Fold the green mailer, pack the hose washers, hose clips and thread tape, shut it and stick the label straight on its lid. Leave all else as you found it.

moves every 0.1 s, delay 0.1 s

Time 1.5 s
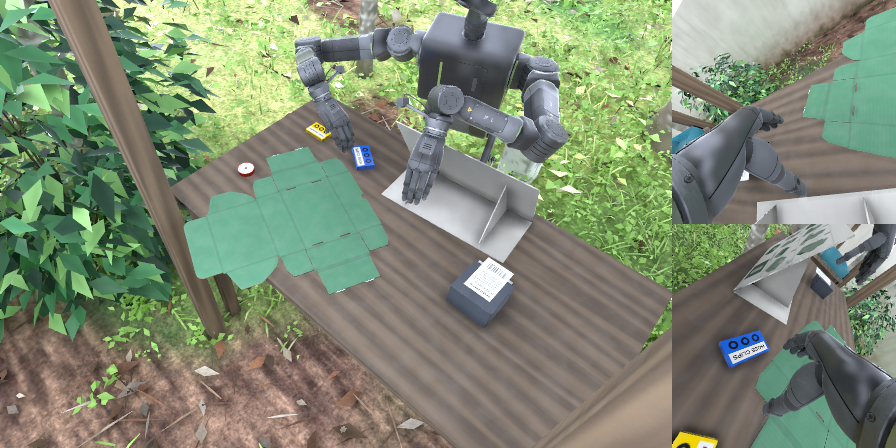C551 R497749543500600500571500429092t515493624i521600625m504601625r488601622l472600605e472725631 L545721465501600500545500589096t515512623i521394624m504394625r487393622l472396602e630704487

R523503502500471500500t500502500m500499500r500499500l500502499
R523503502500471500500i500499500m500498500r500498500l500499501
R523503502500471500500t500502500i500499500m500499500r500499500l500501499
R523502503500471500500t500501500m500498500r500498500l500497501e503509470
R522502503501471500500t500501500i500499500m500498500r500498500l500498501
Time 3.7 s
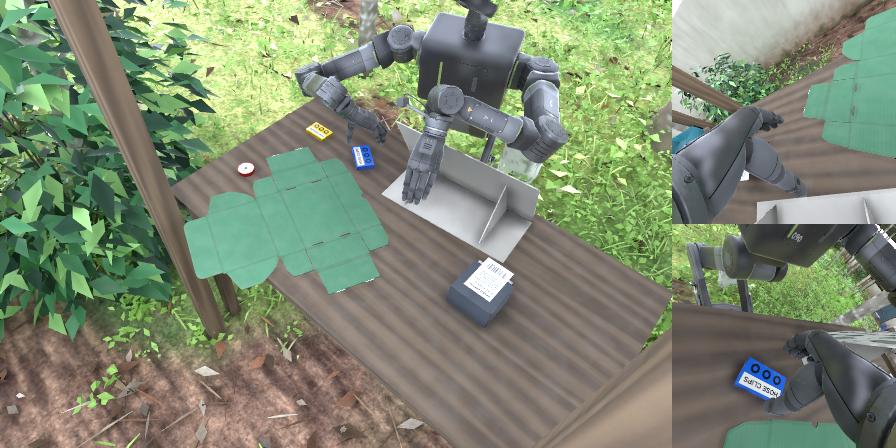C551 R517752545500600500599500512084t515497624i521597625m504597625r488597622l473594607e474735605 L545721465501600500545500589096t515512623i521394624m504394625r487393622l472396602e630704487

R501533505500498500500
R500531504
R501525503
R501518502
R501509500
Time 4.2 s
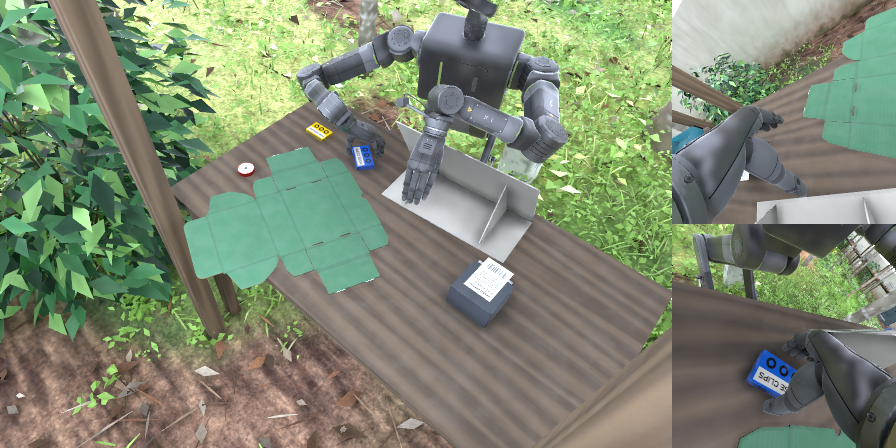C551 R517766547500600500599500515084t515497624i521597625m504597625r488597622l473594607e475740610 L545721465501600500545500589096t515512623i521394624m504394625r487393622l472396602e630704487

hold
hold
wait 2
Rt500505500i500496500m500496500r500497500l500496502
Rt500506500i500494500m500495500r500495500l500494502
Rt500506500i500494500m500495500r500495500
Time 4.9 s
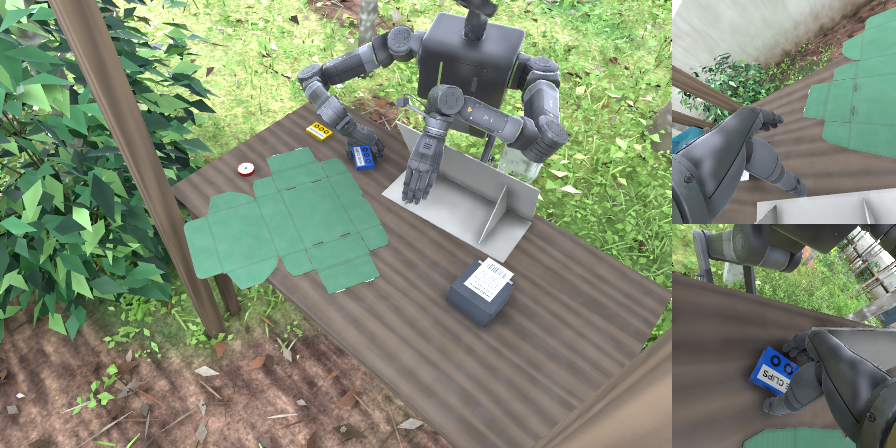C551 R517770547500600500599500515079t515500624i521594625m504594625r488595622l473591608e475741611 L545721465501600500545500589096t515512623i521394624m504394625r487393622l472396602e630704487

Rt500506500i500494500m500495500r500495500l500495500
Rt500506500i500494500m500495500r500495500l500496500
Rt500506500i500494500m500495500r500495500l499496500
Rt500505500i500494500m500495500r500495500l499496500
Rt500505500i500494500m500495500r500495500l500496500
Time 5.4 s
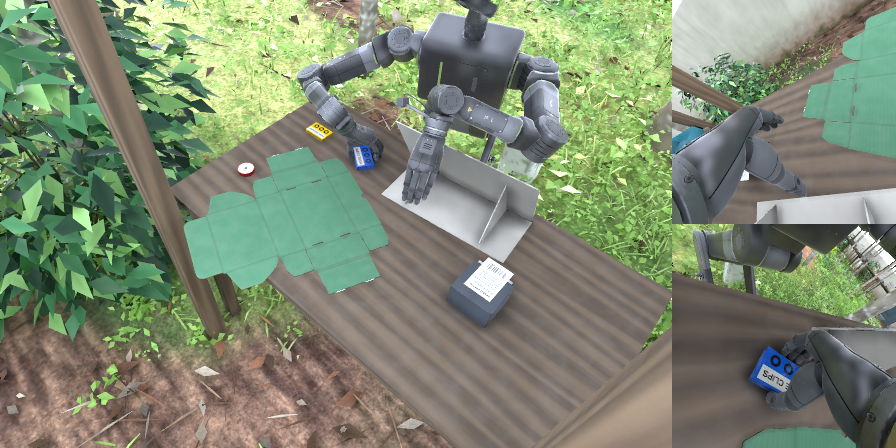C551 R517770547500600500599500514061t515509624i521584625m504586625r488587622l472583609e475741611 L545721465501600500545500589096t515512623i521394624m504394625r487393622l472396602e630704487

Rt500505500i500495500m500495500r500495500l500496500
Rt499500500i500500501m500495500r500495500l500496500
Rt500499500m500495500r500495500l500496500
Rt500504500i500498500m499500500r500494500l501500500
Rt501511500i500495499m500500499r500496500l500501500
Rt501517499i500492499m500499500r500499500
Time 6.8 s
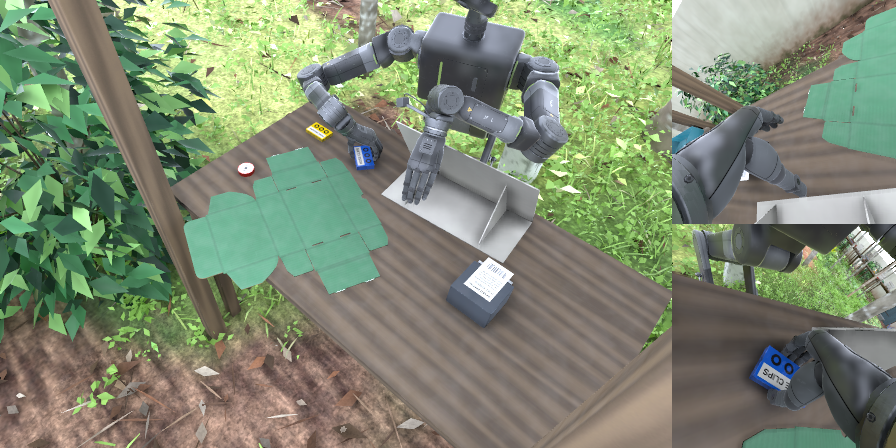C551 R517770547500600500599500514053t516512624i521581625m504581625r488580622l472577609e475741611 L545721465501600500545500589096t515512623i521394624m504394625r487393622l472396602e630704487

R499453501500501500500
R493451502500503500500e492475494
R480463506500507500500e490470511
R466480510500511500500e492476527
R454497515500516500500e495482541
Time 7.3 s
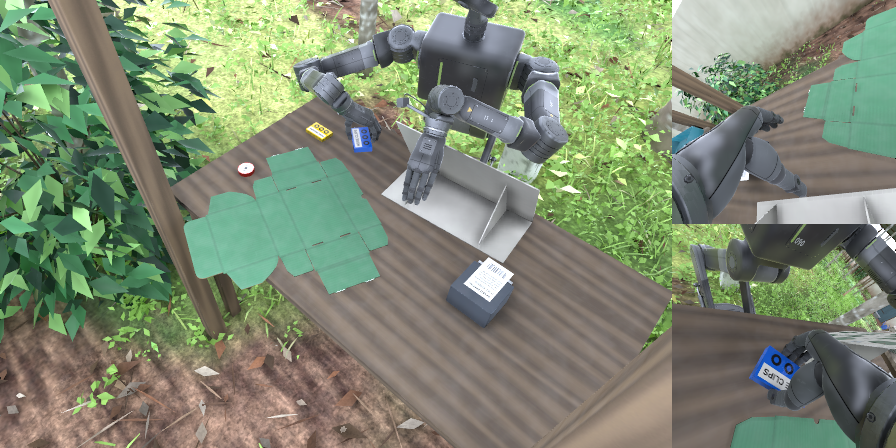C551 R513749548500600500600500510053t516512624i521581625m504581625r488580622l472577609e472731610 L546721465501600500545500589096t515512623i521394624m504394625r487393622l472396602e630704487

R446507517500519500500
R441511518500520501500
R441511518500520501500
R442511518500520501500
R443511518500519501500
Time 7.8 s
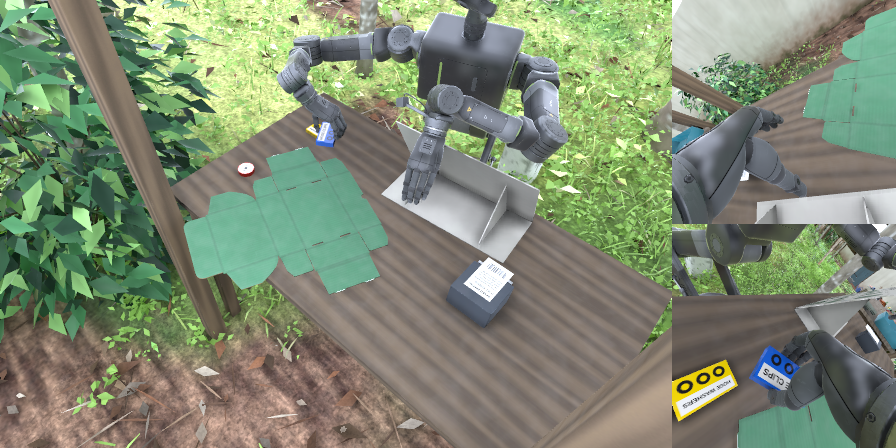C551 R485752557500600500597500477053t516512624i521581625m504581625r488580622l472577609e472722631 L545721465501600500545500589096t515512623i521394624m504394625r487393622l472396602e630704487

R442511518500519501500
R442511517500520501500
R442511517500520501500
R447510516500518501500
R459508514501514501500
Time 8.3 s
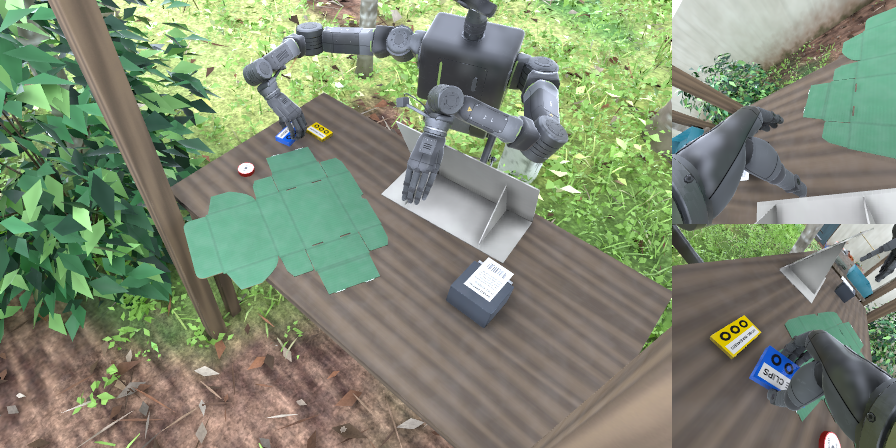C551 R455759566500600500584500445053t516512624i521581625m504581625r488580622l472577609e473718640 L545721465501600500545500589096t515512623i521394624m504394625r487393622l472396602e630704487

R474506509501509500500
R483507505500506500500
R487510504500505501500t499515498
R493512503500503501500
R498512502
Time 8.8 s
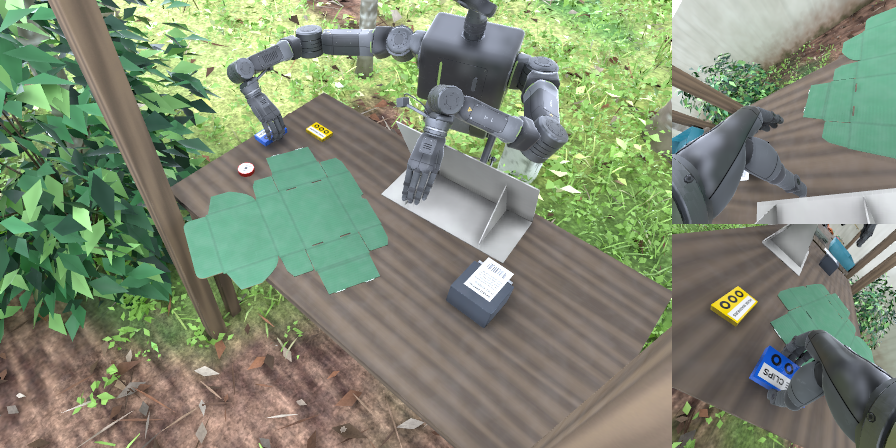C551 R439764571500600500572500431053t516512624i521581625m504581625r488580622l472577609e473719638 L545721465501600500545500589096t515512623i521394624m504394625r487393622l472396602e630704487

R501511500
R502508500500500501500
R502504500
hold
hold
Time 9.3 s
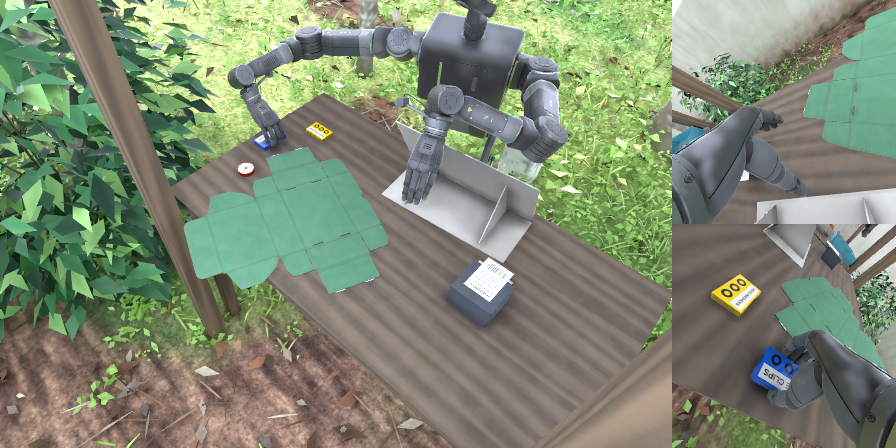C551 R438770571500600501572501430053t515512624i521580625m504581625r488581622l472577609e473720639 L545721465501600500545500589096t515512623i521394624m504394625r487393622l472396602e630704487

hold
Ri500492499
Rt500507500i500496500m500498500r500499500
Rt500499500i500501500m500501500r500501500
Rl500501500
Rt500499500i500502500m500502500r500502500l500502500
Rt500498500i500502500m500502500r500503500l500503500
Rt500497500i500503500m500504500r500504500l500504500
Rt500492500i500508500m500508500r500509500l500512499
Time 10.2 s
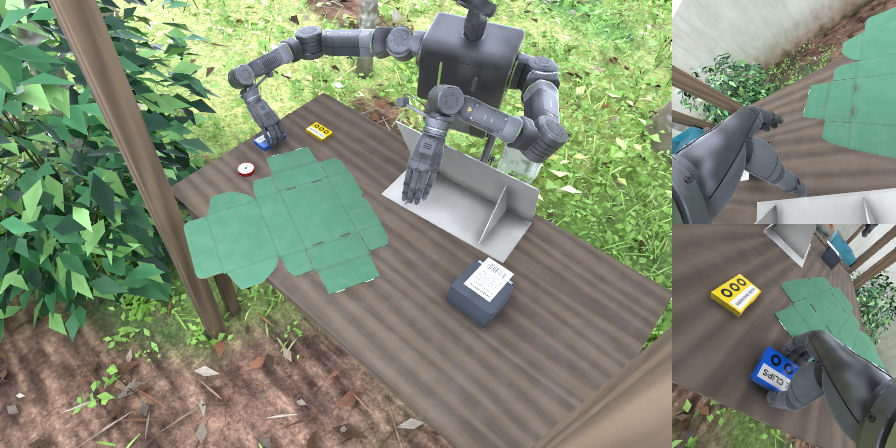C551 R438770571499600501572501430059t515509624i521583625m504583625r487584622l472579609e473721638 L545721465501600500545500589096t515512623i521394624m504394625r487393622l472396602e630704487

Rt500494500r500507500l500512499
hold
Rl500503499
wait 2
R501485501 L501483501
R501470501 L502466501
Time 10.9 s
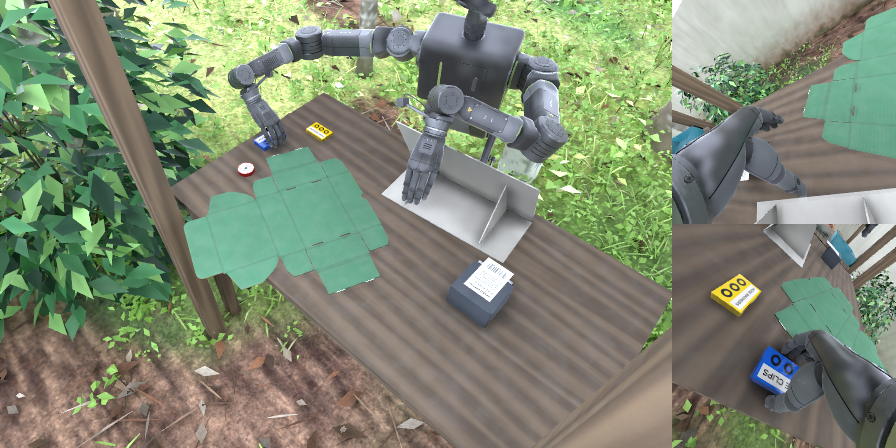C551 R438770571499600501572501430073t515503624i521591625m504591625r487591622l472593608e473721638 L545721465501600500545500589096t515512623i521394624m504394625r487393622l472396602e630704487

R501456501 L503450501e492468507
R502450501 L507446501500501501500e498459508
R502453500 L517452502499503502500e511466504
R502462500 L531464503499505503500
R502478500 L547479503499507504500
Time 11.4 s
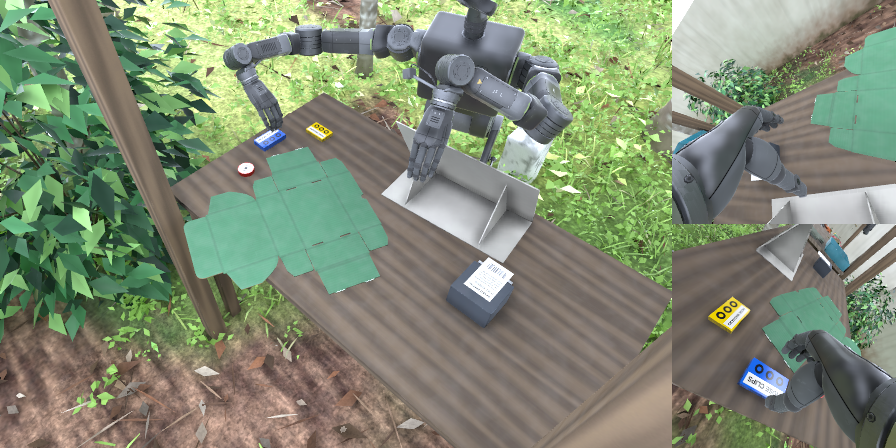C551 R438750571499600500572501430073t515503624i521591625m504591625r487591622l472593608e472717637 L548699465500600499546501589096t515512623i521394624m504394625r487393622l472396602e630689489

L558488505499509505500
L563495506498510505500
L564496507498510506500
L564496507499510506500e564517504
L563496506499510505500
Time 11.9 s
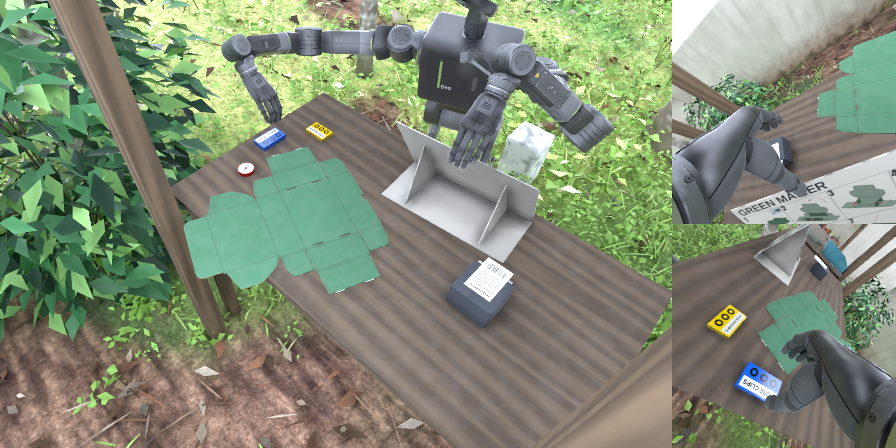C551 R438744571499600501572501430073t515503624i521591625m504591625r487591622l472593608e472717635 L576693467490599497559508580096t515512623i521394624m504394625r487393622l472396602e658695485

L563496506499510505500
L564497506499510505500
R501498500 L564497506499510505500
L562497506499510505500
L554497505499509504500
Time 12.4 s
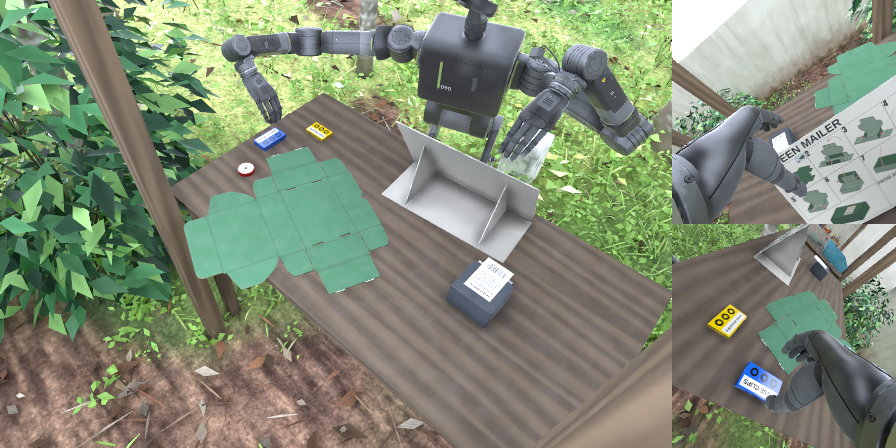C551 R438744571499600501572501430073t515503624i521591625m504591625r487591622l472593608e472717635 L607692470480598497571517568096t515512623i521394624m504394625r487393622l472396602e689704494

L544497504499507504500
L525498502
L509499501
hold
hold
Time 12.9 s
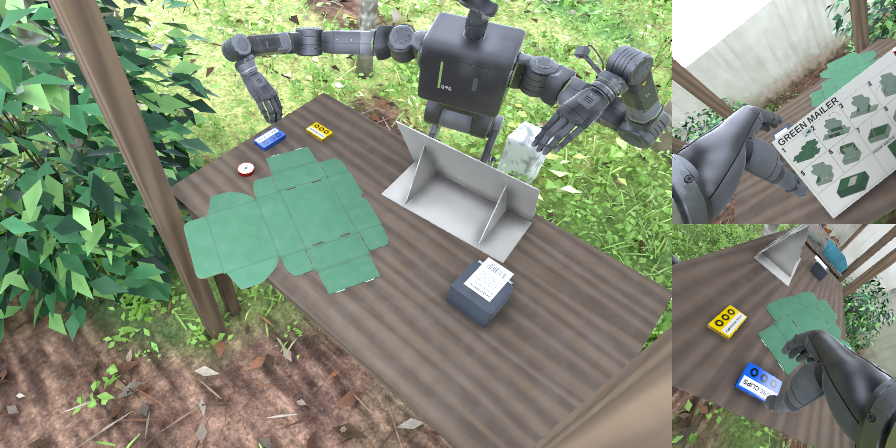C551 R439744571499600501572501430073t515503624i521591625m504591625r487591622l472593608e472717635 L625691472474597498576522561096t515512623i521394624m504394625r487393622l472396602e704708504

hold
hold
L503499501
hold
hold
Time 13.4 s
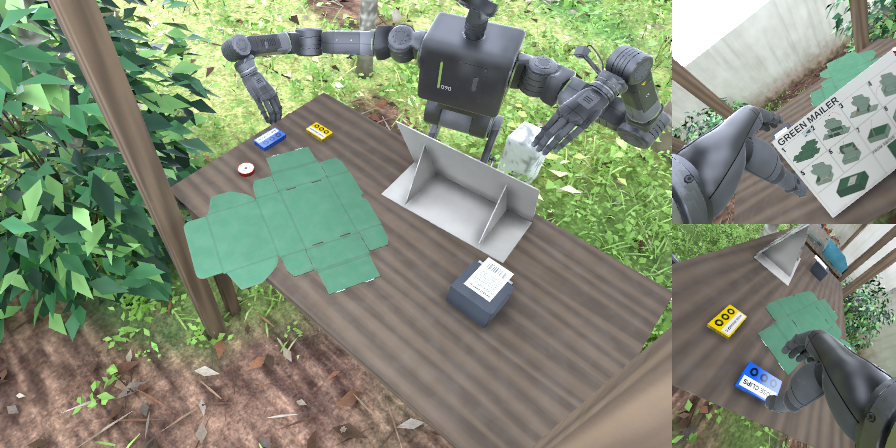C551 R438744571499600501572501430073t515503624i521591625m504591625r487591622l472593608e472717635 L625691472475597498576521561096t515512623i521394624m504394625r487393622l472396602e704708504

hold
hold
B501505498
B501514493
L503500499 B502525488
B504534484
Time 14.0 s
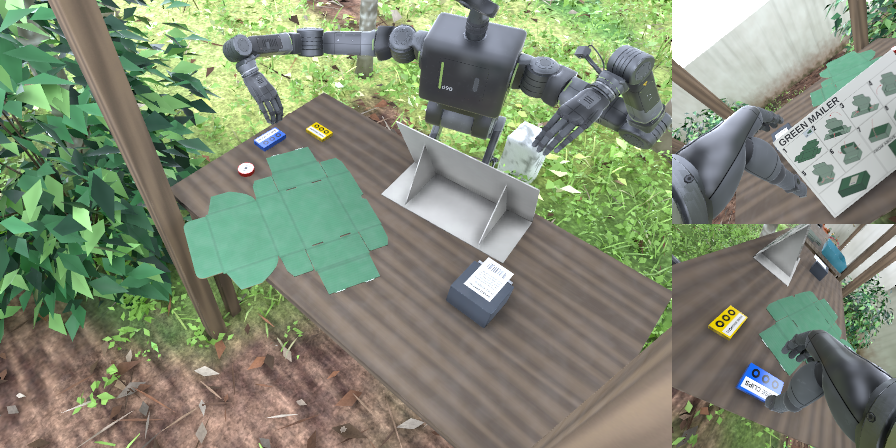C551 R440745572500600500571501429073t515503624i521591625m504591625r487591622l472593608e474717634 L626690470475597498577521560096t515512623i521394624m504394625r487393622l472396602e706708502

B505543480
B506552476
L500500500500501500500 B507559473
B508564471
B509568468
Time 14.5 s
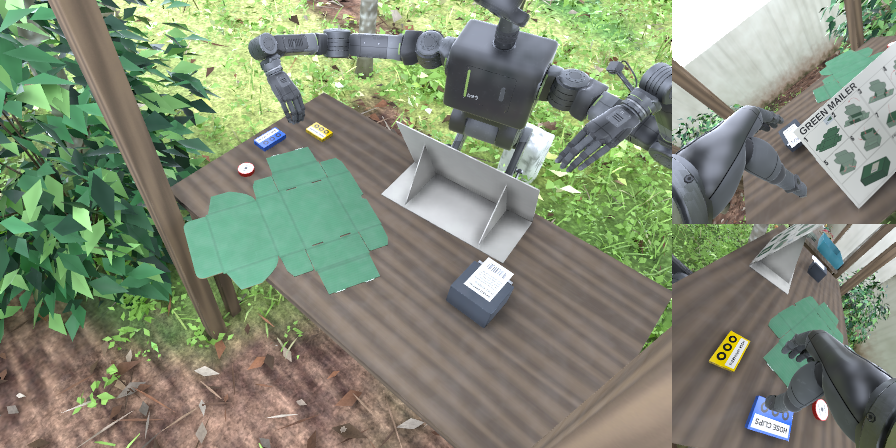C551 R460744571499600500565501424073t515503624i521591625m504591625r487591622l472593608e496717631 L637691454475597500582521553096t515512623i521394624m504394625r487393622l472396602e718708482

B509570467
B509570467
B508569468
B508567469
B508564471
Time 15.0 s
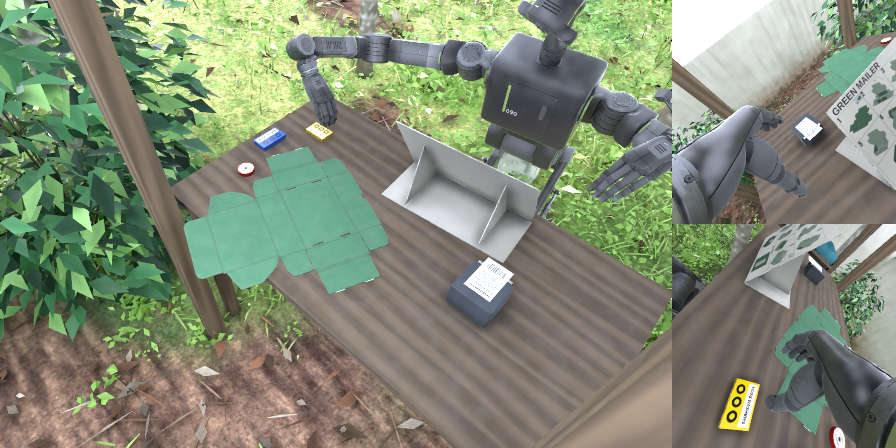C551 R488744567499600501555501417073t515503624i521591625m504591625r487591622l472593608e530717623 L649691430475597503588521543096t515512623i521394624m504394625r487393622l472396602e732708448

B507558473
B506551476
B505542480
B504534484
B503524488
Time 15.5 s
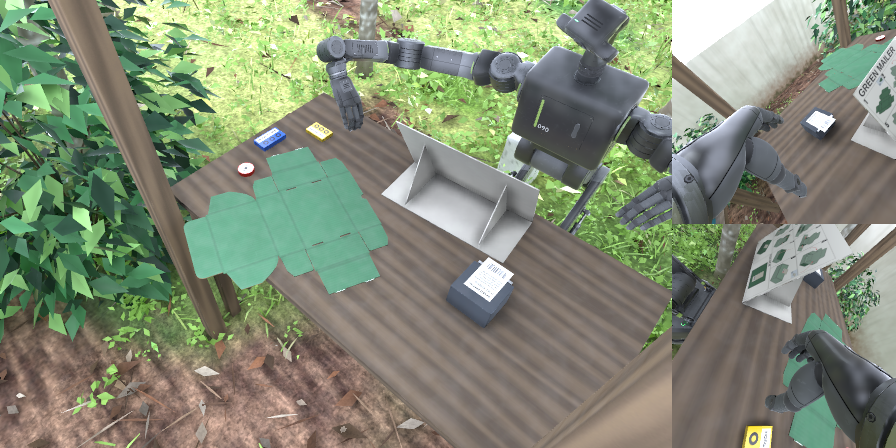C551 R508744561499600501548501412073t515503624i521591625m504591625r487591622l472593608e556717613 L657691411475597506591521535096t515512623i521394624m504394625r487393622l472396602e741708420

B501514493
hold
hold
hold
L501499500
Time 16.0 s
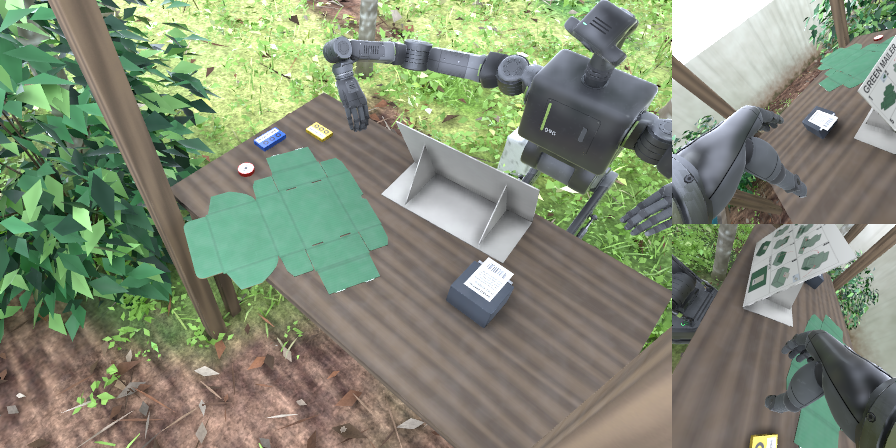C551 R511744561500600501546501411073t515503624i521591625m504591625r487591622l472593608e562717611 L657691408476597506592521533096t515512623i521394624m504394625r487393622l472396602e742708414

hold
hold
hold
hold
R503497496501505495500t500501500i500499500m500499500l501499500
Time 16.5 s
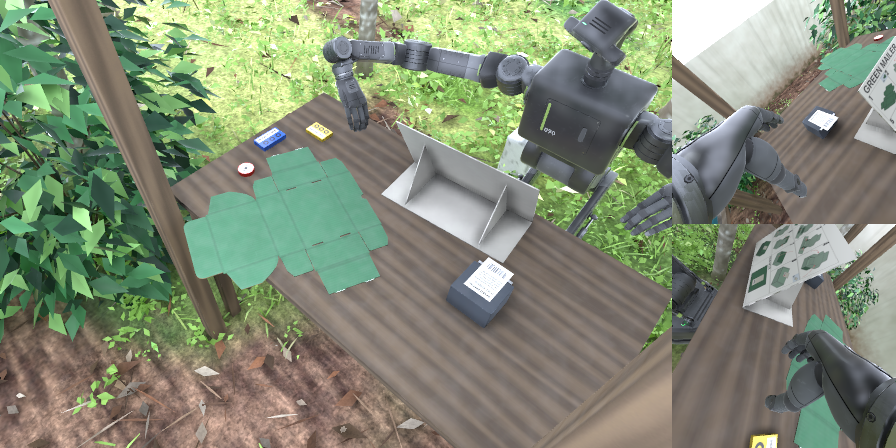C551 R511744561499600501546501411073t515503624i521591625m504591625r487591622l472593608e562717611 L657691408475597506592521533096t515512623i521394624m504394625r487393622l472396602e742708414

R506494491503511489500i499500500m501500500r500499500l501499501
R509492486505515485500t500505500i500498500m500499500
R510492483505518482500t500502500m500498500l500499501
R511491482505520480500t500504500i500498500r500499500
R511491483506520480500t499500500m500498500r500499500l500498501
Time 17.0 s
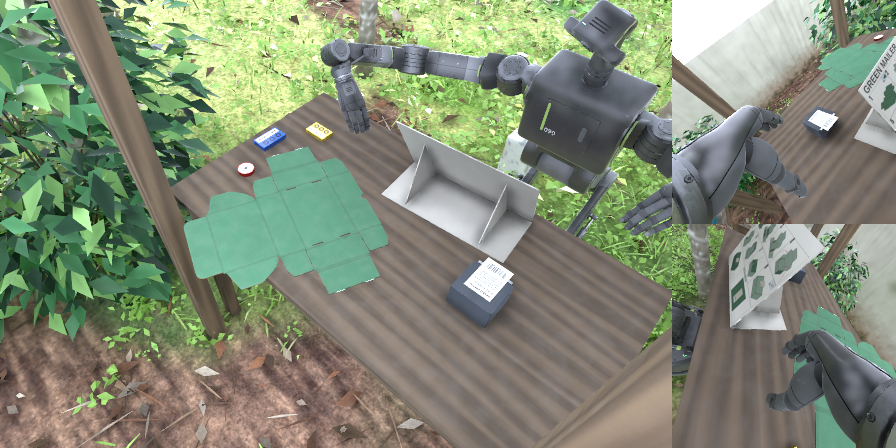C551 R515741555523597504524498403068t515506624i521589625m504589625r487590622l472592608e560719607 L657691408476597506592521533096t515512623i521394624m504394625r487393622l472396602e742708414

R511491484506520480500t500499500i500499500r500498500
R511492484505520480500t500499500i500498500m500498500r500498500l500499500
R512492484505520480500t500505500m500499500
R512492484506520480500t500502500i500498500m500498500r500499500l500499500
R512491484506520480500t500504500i500498500r500498500
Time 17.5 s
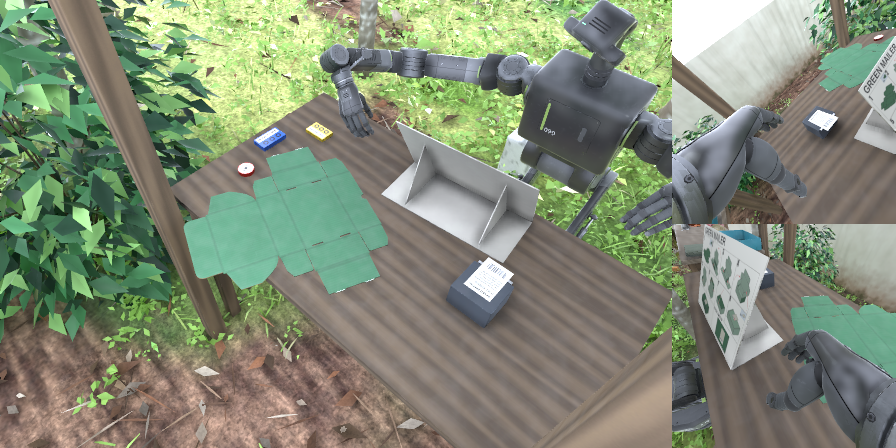C551 R522737546557582498489506401064t515508624i521587625m504587626r487588622l473589609e559720604 L657691408476597506592521533096t515512623i521394624m504394625r487393622l472396602e742708414

R512492485505520480500t500499500i501500500m500500499l500499500
R512492485505520480500i500499500m500499500
R512492485505521480500t500499500r500498500l500499500
R513492485506520480500t500505500i500497500
R513493486506520480500t500502500i500498500m500498500l500498500
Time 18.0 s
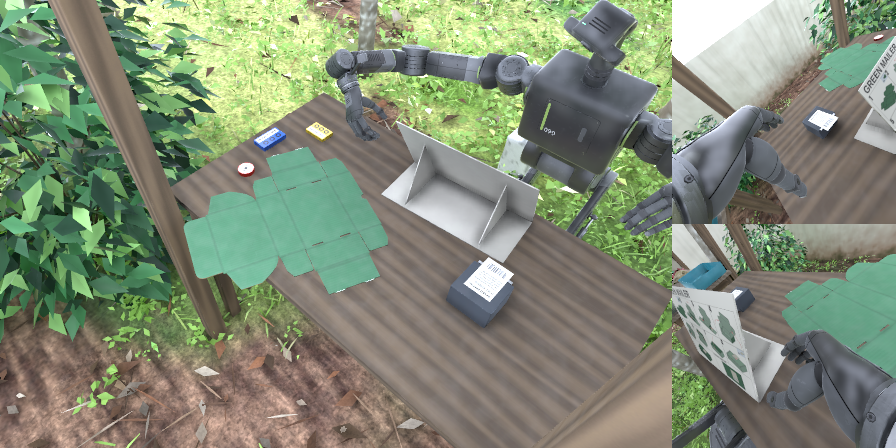C551 R528733537579558480460524412062t515509624i521585625m504585625r488585622l473587609e561720608 L657691408476597506592521533096t515512623i521394624m504394625r487393622l472396602e742708414

R513493486505520480500t500503500i500498500r500499500l500499500
R513493486505520481500t500499500m500498500r500499500l500499500
R512493488504517483500
R510494490503513486500t500499500
R506496494502508492500
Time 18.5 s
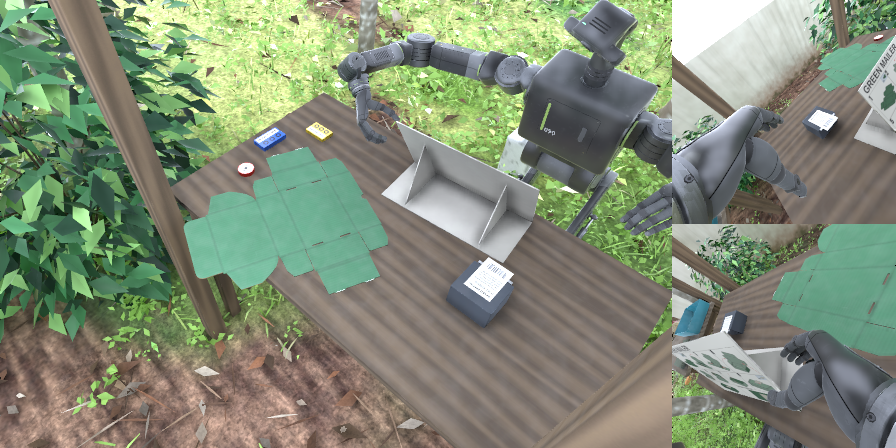C551 R535728529584533457446547430057t515511624i521583625m504583625r488584622l473586609e566716616 L657691408476597506592521533096t515512623i521394624m504394625r487393622l472396602e742708414

R503499498501503497500
R501499500
hold
R501499500t500502500i500498500m500498500r500497500l500498500
R506500496t500504500m500499500
R513501491t500502500i500498500m500498500r500498500
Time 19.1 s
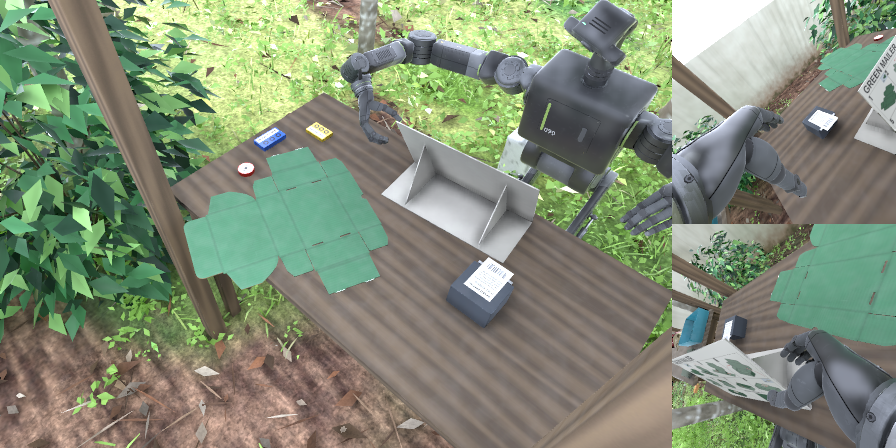C551 R535728528584529454445551434056t515511624i521582625m504583625r488583622l473585609e567714618 L657691408476597506592521533096t515512623i521394624m504394625r487393622l472396602e742708414

R518502486t500501500r500496500l500497500
R521502483t500508499i500495499m500497499r500494500l500494500
R522502482t500502500i500498500m500498500r500498500l500498500
R522502482t500504500i500495500m500495500r500495500l500495500
R520502485t500503500i500496500
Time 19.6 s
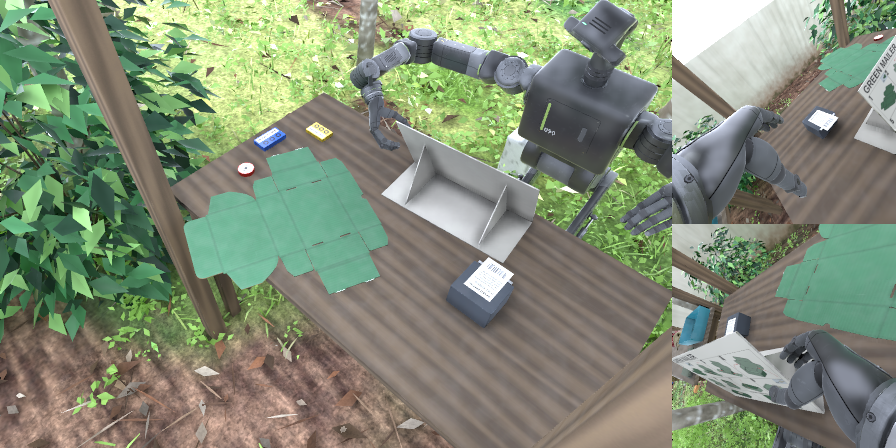C551 R544729521584529454445551433046t515518624i521578625m504579625r488577622l473579609e568714619 L657691408476597506592521533096t515512623i521394624m504394625r487393622l472396602e742708414

R516502488t500504500i500495500m500495500
R509501493t500503500i500498500m500499500
Rt501510498i500495499m500497499
R501498500500500501500t500501500i500499500m500499500
Rt500505499i500497500m500497500
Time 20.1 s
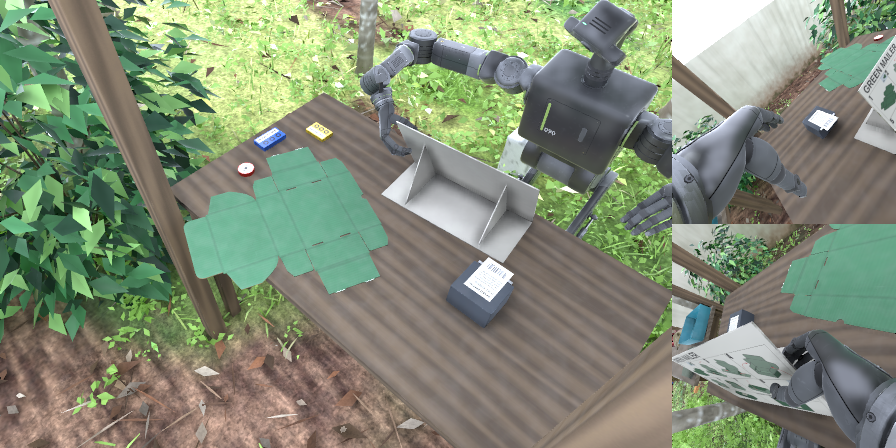C551 R550731515584529454445551434035t515523624i521572625m504574625r488573622l473576609e568714619 L657691408475597506592521533096t515512623i521394624m504394625r487393622l472396602e742708414

Rt499496501i500502501m500499501
hold
hold
R500499501
Rt500499500
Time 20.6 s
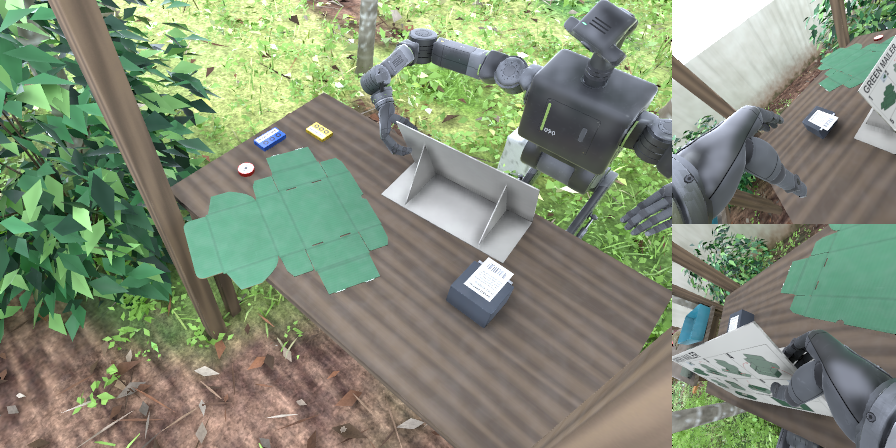C551 R550730515583530454445550434035t515522624i521572626m504572626r488573622l473576609e568714619 L657691408475597506592521533096t515512623i521394624m504394625r487393622l472396602e742708414

hold
hold
Rt500505500i500494500m500494500r500494500l500495500
hold
Ri500494500m500494500r500494500l500495500
Rt500504500i500494500m500494500r500494500l500495500
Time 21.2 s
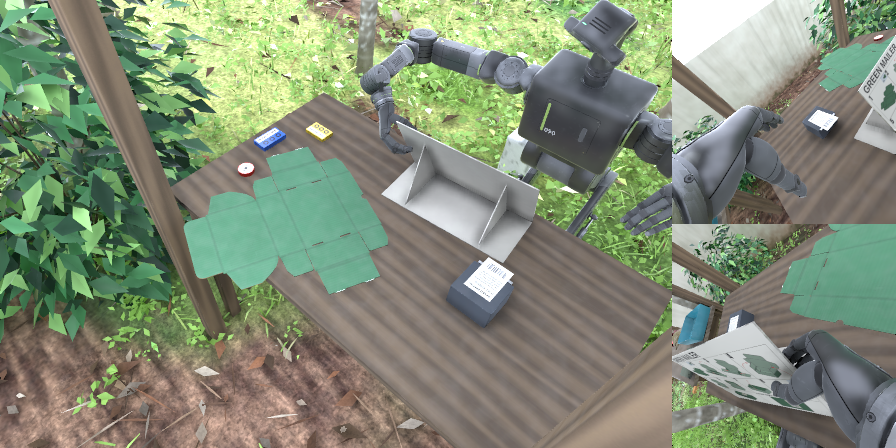C551 R550730515583530454445551434026t515526624i521567626m504567626r488568622l473571609e568714619 L657691408475597506592521533096t515512623i521394624m504394625r487393622l472396602e742708414

Rt500504500i500494500m500494500r500494500l500495500
R500499500t500504500i500494500m500494500r500494500l500495500
Rt500504500i500494500m500494500r500494500l500495500
Rt500504500i500494500m500494500r500494500l500495500
Rt500505500i500493499m500494499r500494499l500495500
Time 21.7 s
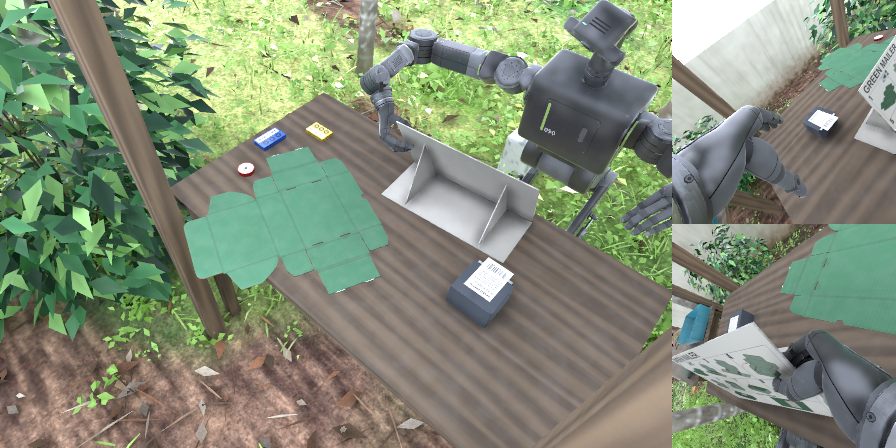C551 R550730515583530454445551433012t515531624i521558626m504558626r488559622l472563609e568714619 L657691408475597506592521533096t515512623i521394624m504394625r487393622l472396602e742708414

Rt500505500i500493499m500494499r500494499l500495500
Rt500505500i500495500r500495500l500495500
Rt500505500l500494500
Rt500506498i500498498r500495500l500492500
Rt502517494i499492496m500496498
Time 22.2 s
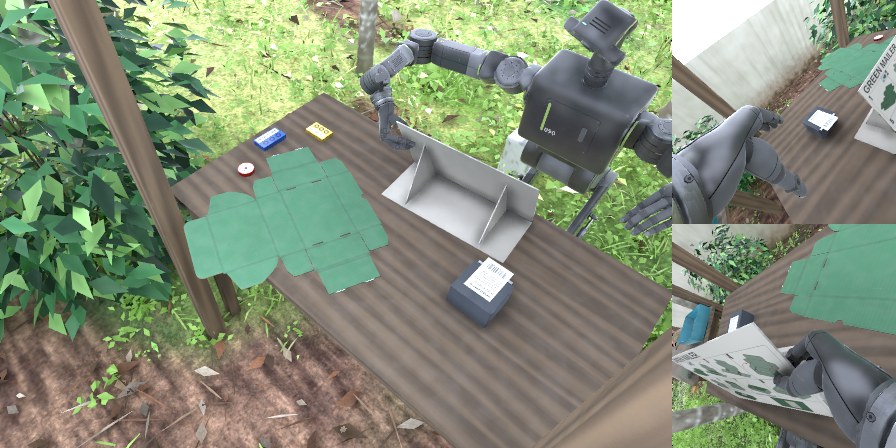C551 R550730515583530454445550433001t515536625i521552626m504552625r488552622l472556609e568714619 L657691408475597506592521533096t515512623i521394624m504394625r487393622l472396602e742708414

Rt503526488i499487493m500493496r501495498l501496500
Rt503528487i499486494m501493496r501494497l501498499
Rt503529487i499485494m501492496l501498499
R505499496i497486494l501498499
R512499489
